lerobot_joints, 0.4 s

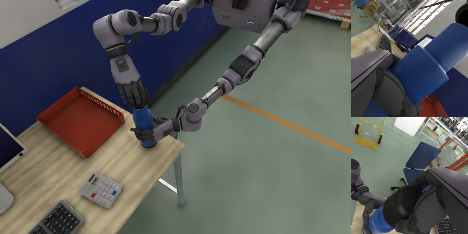R joints 89 -3 32 29 -96 -44, 728 -146 1067, 0 0 -100, 56 83 0, 64, tips 15 10 125, 24 89 125, 5 88 125, -14 80 122, -35 80 110. L joints 53 -19 34 82 -33 -8, 731 -166 876, 9 -100 -4, -99 -8 -7, 58, tips 15 -13 123, 25 -95 127, 5 -77 125, -14 -84 122, -36 -87 109. Torso joints 310. Camera 1162 299 1656, -53 -35 -78, -49 87 -6
{"right_j1.pos": 89.1, "right_j2.pos": -3.3, "right_j3.pos": 31.5, "right_j4.pos": 28.7, "right_j5.pos": -95.7, "right_j6.pos": -43.5, "right_grip.pos": 67, "right_thumb_x.pos": 15.1, "right_thumb_y.pos": 9.8, "right_thumb_z.pos": 124.7, "right_index_x.pos": 24.4, "right_index_y.pos": 89.1, "right_index_z.pos": 125.2, "right_middle_x.pos": 5.0, "right_middle_y.pos": 88.5, "right_middle_z.pos": 125.1, "right_ring_x.pos": -13.8, "right_ring_y.pos": 80.3, "right_ring_z.pos": 121.8, "right_little_x.pos": -34.9, "right_little_y.pos": 79.7, "right_little_z.pos": 109.8, "left_j1.pos": 53.2, "left_j2.pos": -18.9, "left_j3.pos": 33.9, "left_j4.pos": 82.4, "left_j5.pos": -32.7, "left_j6.pos": -8.2, "left_grip.pos": 60, "left_thumb_x.pos": 15.4, "left_thumb_y.pos": -13.3, "left_thumb_z.pos": 123.5, "left_index_x.pos": 24.9, "left_index_y.pos": -95.4, "left_index_z.pos": 127.0, "left_middle_x.pos": 5.0, "left_middle_y.pos": -77.2, "left_middle_z.pos": 125.5, "left_ring_x.pos": -14.1, "left_ring_y.pos": -84.5, "left_ring_z.pos": 121.6, "left_little_x.pos": -36.5, "left_little_y.pos": -87.1, "left_little_z.pos": 109.0, "t1.pos": 309.8}

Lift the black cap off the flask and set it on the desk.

{"right_j1.pos": 84.0, "right_j2.pos": 1.9, "right_j3.pos": 42.2, "right_j4.pos": 28.4, "right_j5.pos": -99.4, "right_j6.pos": -39.2, "right_grip.pos": 51, "right_thumb_x.pos": 21.4, "right_thumb_y.pos": 63.0, "right_thumb_z.pos": 106.4, "right_index_x.pos": 21.3, "right_index_y.pos": 52.7, "right_index_z.pos": 119.1, "right_middle_x.pos": 5.0, "right_middle_y.pos": 69.4, "right_middle_z.pos": 122.0, "right_ring_x.pos": -14.0, "right_ring_y.pos": 80.1, "right_ring_z.pos": 121.8, "right_little_x.pos": -35.1, "right_little_y.pos": 80.3, "right_little_z.pos": 109.8, "left_j1.pos": 53.1, "left_j2.pos": -18.8, "left_j3.pos": 34.1, "left_j4.pos": 82.2, "left_j5.pos": -32.7, "left_j6.pos": -8.0, "left_grip.pos": 61, "left_thumb_x.pos": 15.4, "left_thumb_y.pos": -12.6, "left_thumb_z.pos": 123.4, "left_index_x.pos": 24.9, "left_index_y.pos": -96.6, "left_index_z.pos": 126.7, "left_middle_x.pos": 5.0, "left_middle_y.pos": -79.2, "left_middle_z.pos": 125.5, "left_ring_x.pos": -13.9, "left_ring_y.pos": -84.0, "left_ring_z.pos": 121.6, "left_little_x.pos": -36.7, "left_little_y.pos": -88.3, "left_little_z.pos": 109.2, "t1.pos": 309.7}
